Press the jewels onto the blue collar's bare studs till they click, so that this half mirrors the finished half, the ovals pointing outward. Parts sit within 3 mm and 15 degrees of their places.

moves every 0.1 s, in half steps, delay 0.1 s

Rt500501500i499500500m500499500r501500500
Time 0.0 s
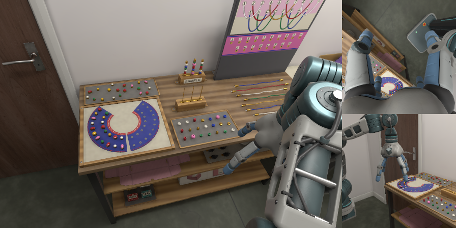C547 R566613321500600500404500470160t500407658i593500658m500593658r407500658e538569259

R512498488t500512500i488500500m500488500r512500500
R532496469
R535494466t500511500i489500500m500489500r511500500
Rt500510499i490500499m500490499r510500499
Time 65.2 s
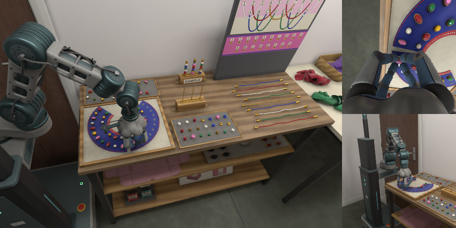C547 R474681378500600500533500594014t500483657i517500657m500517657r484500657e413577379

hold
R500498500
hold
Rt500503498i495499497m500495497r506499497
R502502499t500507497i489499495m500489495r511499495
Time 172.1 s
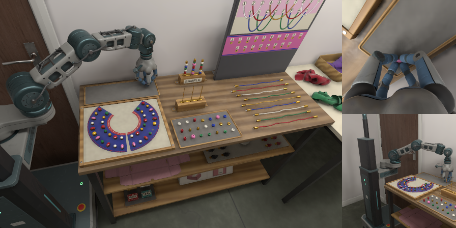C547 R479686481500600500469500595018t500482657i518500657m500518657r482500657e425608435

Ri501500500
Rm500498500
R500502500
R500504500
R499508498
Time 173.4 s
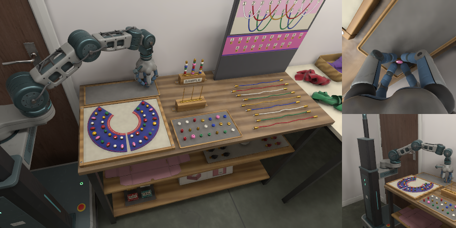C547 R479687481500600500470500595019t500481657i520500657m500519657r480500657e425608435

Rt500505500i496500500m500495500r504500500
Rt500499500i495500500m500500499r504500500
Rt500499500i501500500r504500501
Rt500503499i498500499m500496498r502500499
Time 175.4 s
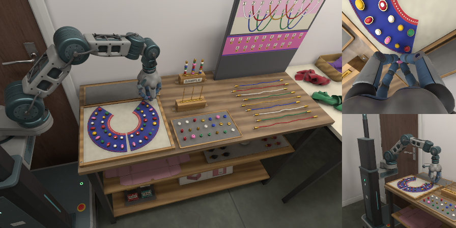C547 R486677441500600500457500590013t500485658i517500658m500516658r485500657e425592407

R516500399500494500500
R517498401500492500500
R517500401498492501500
R516502408498494501500
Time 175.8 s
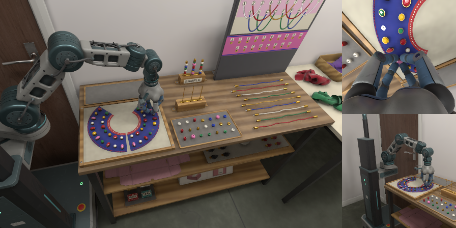C547 R490677420500600500452500588013t500485658i517500658m500516658r485500657e426590394

R514504422500494500500
R510508442500492500500
R505510460500492500500
R503516479
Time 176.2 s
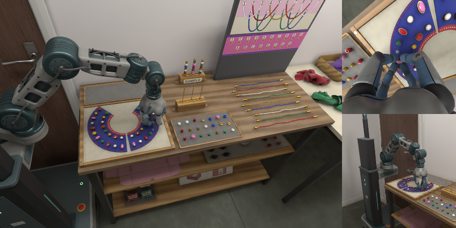C547 R493678403500600500448499585013t500485658i517500658m500516658r485500657e427589385

R501520493
R499518498
hold
hold
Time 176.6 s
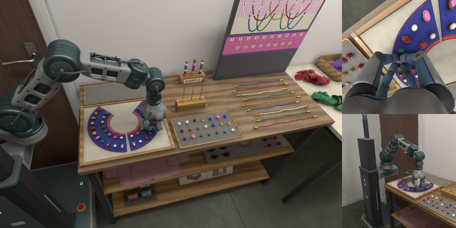C547 R493682400499600500446499584013t500485658i517500658m500516658r485500657e428590384

hold
R501504502499498498500t500504499i495501498m500494498r503500499
R501510502t500507496i490501495m500489495r508500496
R501512502t500510494i485501492m500484492r513500493
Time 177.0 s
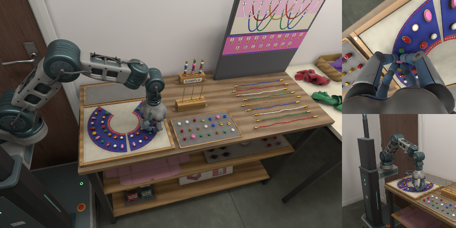C547 R493683400500600500445500584012t500485658i517500658m500516658r485500657e428590384

R500512500t500510495r512500494
R500516500t500507496i489501494m500487493r508500496
R500520500t500505498i493501496m499491495r504500498
R500520500i493501497
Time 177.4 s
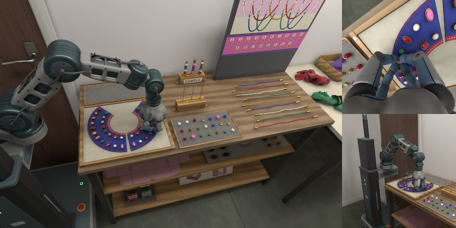C547 R493684400501600500445500584010t500486657i516500657m500515657r487500656e428591384

R498518501m500492497r505500498
Ri491500496m500490496r507500497
Rt500507497i490500495m500489495r508500496
R498516501t500505497i492500496m500491496r506500497
R498504501t500502499i497500499m500497499r502500499
R498488501t500499500i501500500m500501500r499500500e497500495
R500472500t500497500i504500500m500504500r497500500
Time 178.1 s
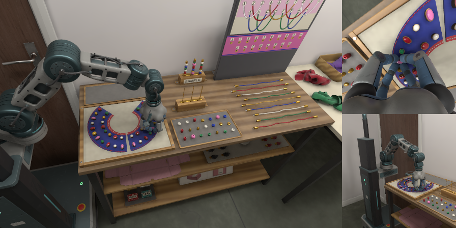C547 R493684400501600500445500584011t500485657i516500657m500515657r486500656e428591384

R498458501t500495500i506500500m500506500r494500500
R488450499t500486500i513500500m500513500r486500501
R475442499r487500501
R460432495i508500500m500508500r490500501
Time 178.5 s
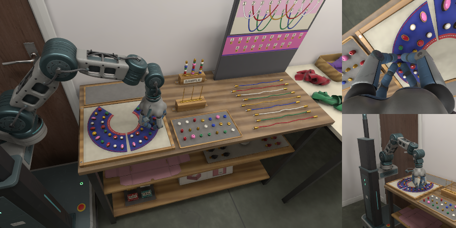C547 R492676400500600500445500584023t500480657i522500657m500521657r481500656e425588383

R451428495i503500501
R443430492t500499501
R437432493
R432436493
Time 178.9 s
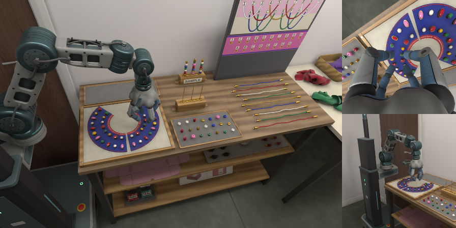C547 R482661399501600500446501584039t500471657i529500657m500529657r471500657e414579380

R430440493
R427446491e432476473
R425452491e433480470
R441468493
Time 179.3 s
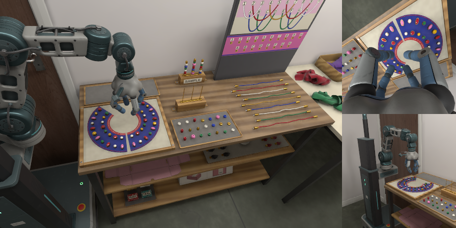C547 R468648397501600500446501584039t500471658i529500658m500529657r471500657e399572375

R461482497
R479494499
hold
hold
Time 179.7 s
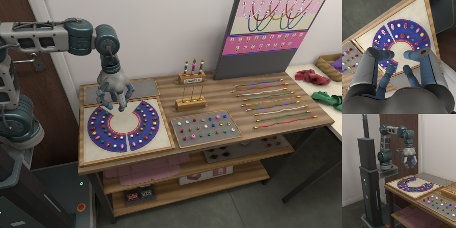C547 R458644396501600500445501584039t500471658i529500658m500529657r471500657e390570372

hold
hold
hold
hold
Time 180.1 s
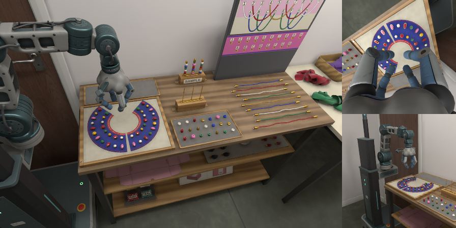C547 R458644396500600500445500584039t500471658i529500658m500529657r471500657e391570372

hold
hold
hold
hold
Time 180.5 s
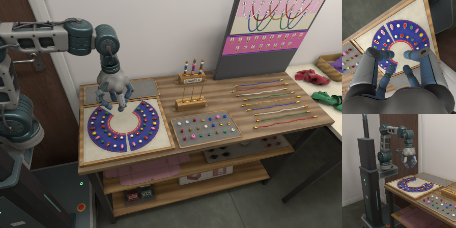C547 R458644396500600500445500584039t500471658i529500658m500529657r471500657e391570372

hold
hold
hold
hold
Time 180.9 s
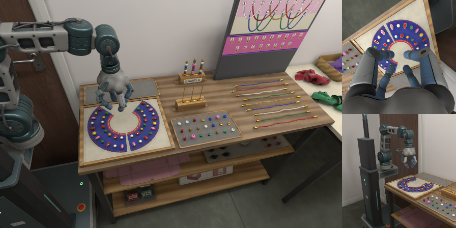C547 R458644396500600500445500584039t500471658i529500658m500529657r471500657e391570372

done
